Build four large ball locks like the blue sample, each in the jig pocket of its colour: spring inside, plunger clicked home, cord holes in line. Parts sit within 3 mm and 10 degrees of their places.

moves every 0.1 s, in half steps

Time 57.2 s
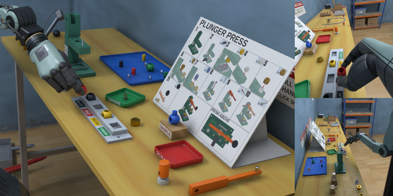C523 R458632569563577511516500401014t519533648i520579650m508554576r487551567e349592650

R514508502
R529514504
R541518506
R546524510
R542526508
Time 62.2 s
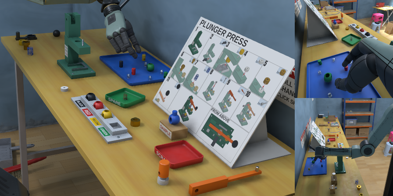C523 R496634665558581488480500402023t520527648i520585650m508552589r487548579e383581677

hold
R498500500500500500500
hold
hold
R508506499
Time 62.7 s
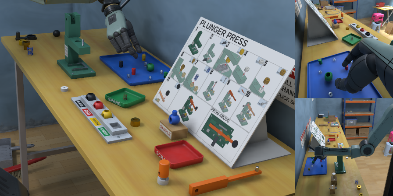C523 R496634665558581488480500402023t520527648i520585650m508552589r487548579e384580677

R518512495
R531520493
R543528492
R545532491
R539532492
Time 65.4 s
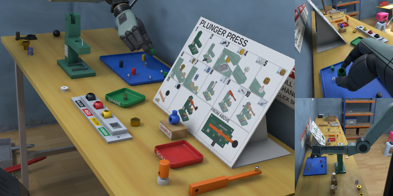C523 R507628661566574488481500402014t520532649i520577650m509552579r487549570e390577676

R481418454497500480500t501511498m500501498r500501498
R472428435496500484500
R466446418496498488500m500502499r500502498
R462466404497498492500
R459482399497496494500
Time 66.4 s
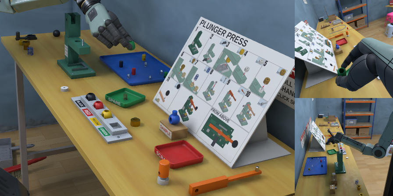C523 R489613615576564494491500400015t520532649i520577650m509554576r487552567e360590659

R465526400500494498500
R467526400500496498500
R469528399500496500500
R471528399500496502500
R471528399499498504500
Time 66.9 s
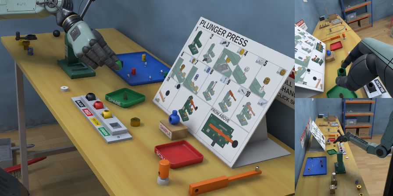C523 R480620587577564498497501400015t519532649i520577650m509554576r487552567e356591653

R475528398499498506500
R477528398499498510500
R479526398500498512500
R483524397500498516500
R486524401499498520500
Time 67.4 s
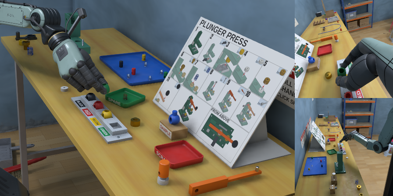C523 R474628559570571501500500400015t519532649i520577650m509554576r487552567e362588642

R491520412499498520500
R494516432499498518500
R498508456500500514500
R498504474499502510500
hold
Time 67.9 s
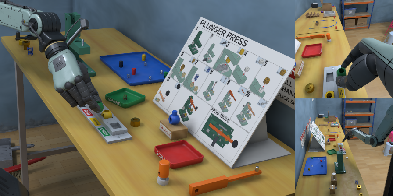C523 R472632543559581501502500400015t520532649i520577650m509554576r487552567e371582630

hold
hold
hold
R506502501
R516506500
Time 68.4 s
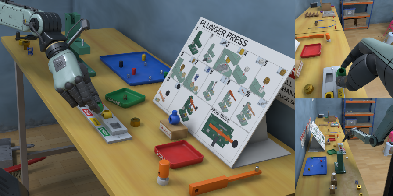C523 R472632543559581501502500400015t519532649i520577650m509554576r487552567e371582630

R530514500
R542518500
R544524500
R542526500
R526528500
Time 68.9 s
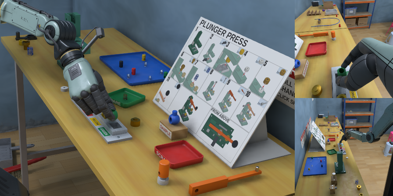C523 R483638542559581501502500400015t520532649i520577650m509554576r487552567e380576626

R510526501
R502522502
R500514500
R498508500
hold
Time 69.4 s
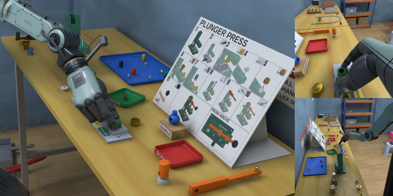C523 R484643542559581501502500400015t520532649i520577650m509554576r487552567e383574624

hold
Rt500506499i501495499
Rt499500500i500499500
Rt500499500i500501500
hold
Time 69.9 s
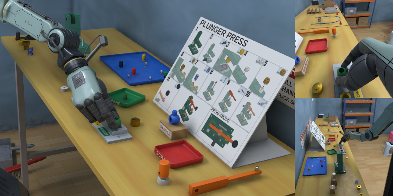C523 R484643542559581501502500400016t520532649i520579650m509554576r487552567e383574624

Rt500498500
Rt499498500i500501500
Rt499494500i499505500m500500501r500500501
Rt499493500i499507500m500499506r500498505
Rt498493500i499507500m499499507r500499506
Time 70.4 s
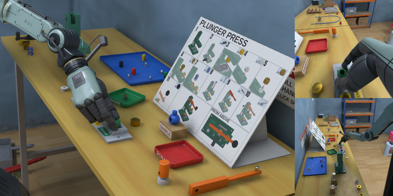C523 R484643542559581501502500400021t520528649i520582650m509554576r487552568e383574624

Ri499505499m499500507r500499506
Rm500499506r500499506
Rm500498505r500499505
R500498500t499500500i500502500m500499505r500498505
R500488500t500505499i501497500m500500502r500499502
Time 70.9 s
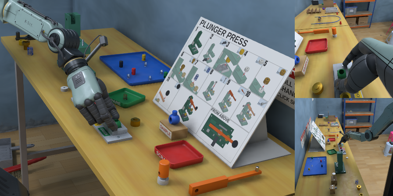C523 R484643542559581501502500400027t520524649i519589649m508552588r487549578e383574624

R492476499t500509499i501493500m500501498r500500498
R478464499t501511498i501490499m500500496r500500496
R462460499t499498501i499502501m500500502r500500501
R450464501t499496501i499502501
R454474501t499494501i499503501m500500503r500500503
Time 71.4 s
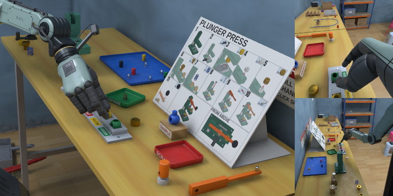C523 R477634542559581501501500400020t519529648i520586650m508552589r487548579e375580629

R468484501m500501501
R484492498
hold
R500500500
hold
hold
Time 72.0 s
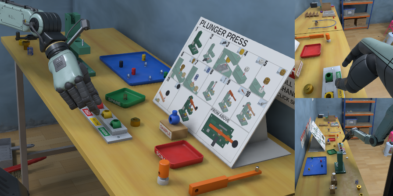C523 R472632542559581501501500400023t519527649i519586650m508553590r487548580e371582630

R499498510499498496500t500504500i500495500
R501496524501496492500t500505500i501493500
R503494546502492486500t500505500i501493500
R503490564501488480500t500504500i501494500
R504492582501482476500t500504500
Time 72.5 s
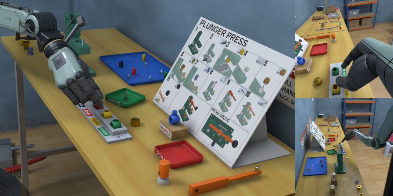C523 R473631550565576504506500400015t519532649i520579650m508553590r487548580e365586636

R507492594503476475500t500504500
R508496596504470483500t500501500i500497499
R507500594503466492500t501504499i501494498m500500498r500500498
R507504594500464500500t500501500i499500500m499500500r499500500
R507506594499462504500t500501500i500502500r500500501
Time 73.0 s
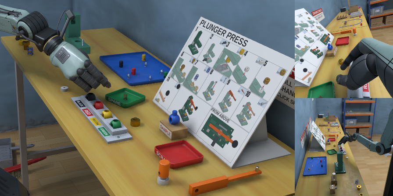C523 R475629578570567525534500406006t520537648i521572649m508553589r486548579e355590646

R508506596500462502500i500503501m500500501r500500501
R510504596500464502500
R514506599497468507500
R519506602492472513500
R522508600487476520500
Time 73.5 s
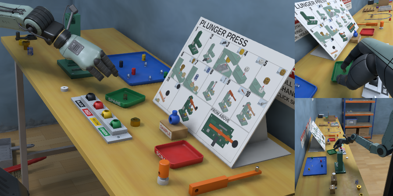C523 R477631606555572542561499421008t520537648i521575650m508553590r486548580e353591651

R524512594481482523500
R523512588479486525500
R520512582479490525500
R518510572479492523500
R517510562481494521500
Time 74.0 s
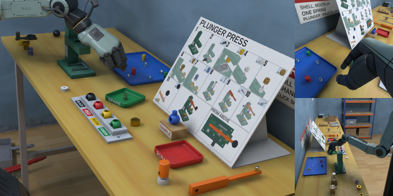C523 R482635629532589531570500428008t520537648i521575650m508553590r486548580e358591655

R513508545486496514500
R508506527491498509500
R503502510495498505500
R500500502
hold
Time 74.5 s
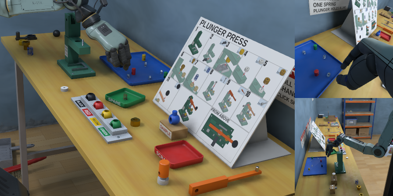C523 R484637635524594524571500430008t520537648i521575650m508553590r486548580e361590657

hold
R503504504502500500500
R507510509502502498500
R517520518504502497500
R522528523505504495500
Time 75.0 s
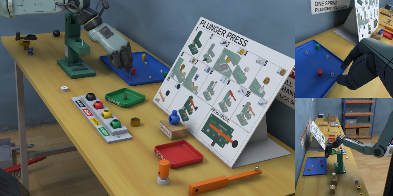C523 R486640638526593526570500429008t520537648i521575650m508553590r486548580e362590657

R522532523503504495500
R519532519503504495500
R512524510
R503518506
hold
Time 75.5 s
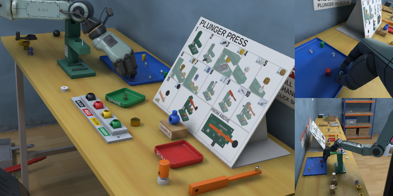C523 R490647642528592527569500427008t520537648i521575650m508553590r486548580e365589658

R500502500
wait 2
Rt500501500i500498500
Rt500504500i500495500
Rt500504500i500495500
Rt500504500i501494500
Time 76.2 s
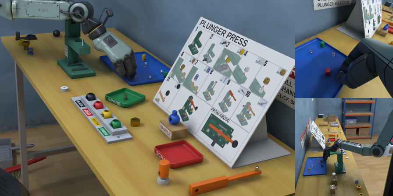C523 R490647642528592527569500427002t520540648i521571650m508553590r486548580e365589658

Rt500504500
Ri500498500
Rt500501500i500497499
Rt500504499i501493498m500500498r500500498
Rt500506498i501491497m500499496r500500496
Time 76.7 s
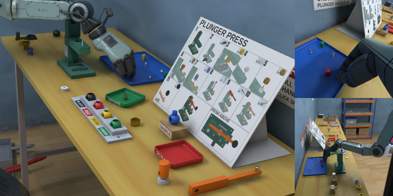C523 R490647642528592527569500427000t520542649i522567650m508553588r486548578e365589658

Ri501493498
R500498500t501508498i501492498m500500496r500500496
R500490500m500500496r500500497
R498478500m500500496r500500497
R495458497505502493500m500500496r500501497
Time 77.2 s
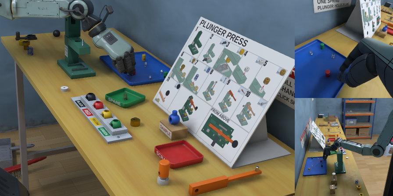C523 R490643642529592527569500427000t519543649i522567651m508552582r487549573e364589658

R493438491512506486500
R491422481518512481500t501506498i501494498m500500496r500501497
R488416473519514479500t501505498i501495498m500501498r500501498
R487418464519518477500r500501499
R485426450515522478500t501507498i501494498m500500501
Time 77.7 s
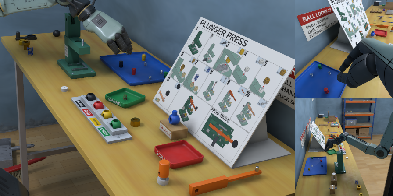C523 R487621635550579536558500419000t520542648i522567650m508553578r486550570e356591657

R482442432512526482500t501508498i501493498m500501500
R478462418506530489500m500500499r500501499
R473480411503534495500m500501498
R469496410500536500500m500500498r500501498
R460512417497536505500
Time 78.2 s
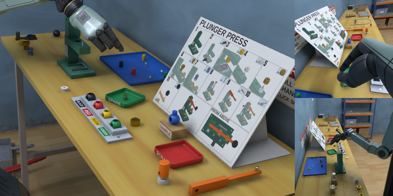C523 R481614611564574522531500405000t520543648i522567650m508554577r486552568e352592656

R449522427497534508500
R436532436498534512500
R428538448498534512500
R421542457497534510500
R418542463497534510500
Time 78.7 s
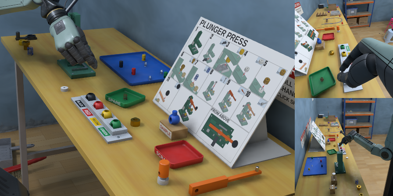C523 R462623595561580501501501400000t520543648i522567650m508554576r486552568e346593658

R426534466499532504500
R441526468498526500500
R462516477498518498500
R482506486499512496500
R493502493500506498500
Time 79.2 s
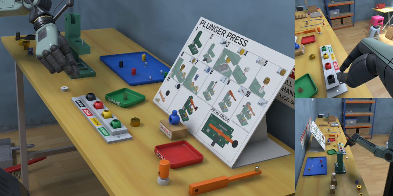C523 R450628588561579489482501402000t520543648i522567650m508554576r486552568e339593661

hold
hold
hold
R510506499t501506499i501493498
R524512497t501505499i501494498m500500501r500500501
R541520492i501495498r500499502
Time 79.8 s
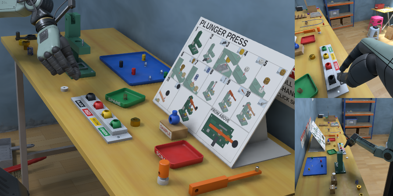C523 R452629588561579489482500402000t519542649i522567650m508554576r486552568e342593660

R551526489t501505499m500500502
R545532489t501504499i500496499m500499502r500499502
R531536493m500499503r500499502
R516530498
R502520500m500500502r500500502
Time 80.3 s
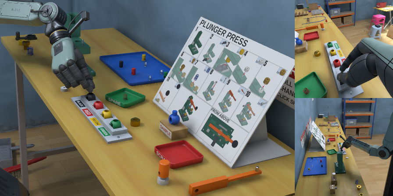C523 R462637586560579489482500402000t520542649i522567651m508553580r486550571e351592656

R494512501
R492506501500500502500
R500500500502500514500m500500501
R508498499504500528500
R512498498507500533500
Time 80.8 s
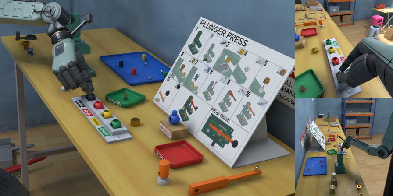C523 R462639586555583490482500402000t520542649i522567651m508553582r486550572e354591655

R514498496507500533500r500499501
R508498497505500520500
R502498500501500508500
hold
hold
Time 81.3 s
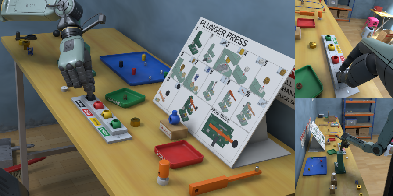C523 R463639585538592493482500402000t520542649i522567651m508553582r486549573e363589652

Rt501503499i501497499
Rt500501500i500499500
Rt500499500i500501500
hold
Rt500499500i500501500
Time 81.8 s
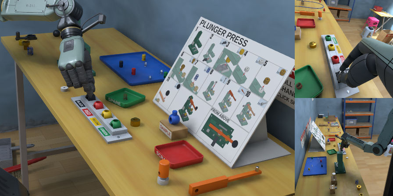C523 R463640585538592493482500402001t520541649i522568651m508553582r486549573e363589652

Rt500499500i500501500
Rt500497500i499503500
Rt500494500i499507500m500500502r500500502
Rt500496500m500500503r500499504
Rt500499500r500499505
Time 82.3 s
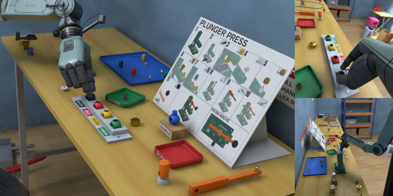C523 R463640585538592493482500402009t519536649i521574651m508553584r487549575e363589652

Rm500500503
Rm500500503r500500502
Rr500500501
R500490500m500500502r500500501
R500480502499498496500m500500502
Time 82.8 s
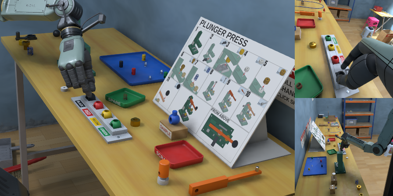C523 R463639585538592493482500402009t519537649i521576651m508553588r487548579e363589652

R498474502498492488500
R498472502497486478500
R500468502498482472500
R503468504498480472500
R507468505498476474500
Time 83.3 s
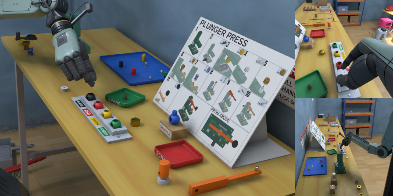C523 R464630586556583498495500400009t519537649i521576651m508553589r487548580e352592654

R511468508500472474500
R513470508503472475500
R516470510503470479500
R520472511502468484500
R524476513502466488500
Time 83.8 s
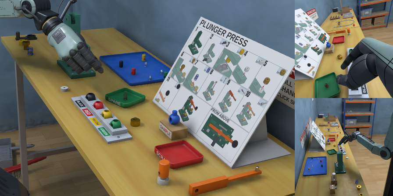C523 R469621590569570516523500403009t519537649i521576651m508553589r487548580e347592655

R528480514505464489500
R531482518505464491500
R533484519503464493500
R533490521503464493500
R536494523503464495500
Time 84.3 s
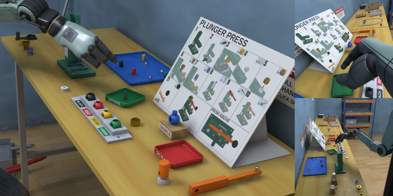C523 R477617596565564541554500416009t519537649i521576651m508553589r487548580e354591649

R538498527502464500500
R539502529500462500500
R539508531498462502500
R539514531497464505500
R539518531495464505500
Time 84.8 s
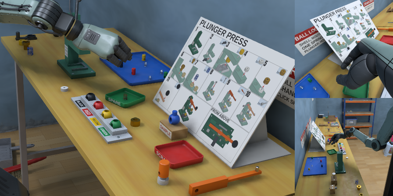C523 R487618605546565561580500440009t519537649i521576651m508553589r487548580e367586638

R537520531491466505500
R537522531489466508500
R537524531487466508500
R537524529483468507500
R535526531480470505500
